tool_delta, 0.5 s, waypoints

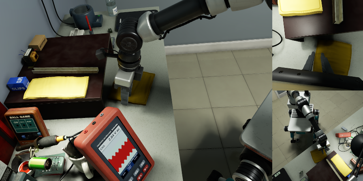R -92 596 500, -17 98 5, 26 0 96, 28. Camera 1373, -7 74 66, 100 9 0

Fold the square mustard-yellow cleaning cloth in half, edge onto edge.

R499502503500499500477
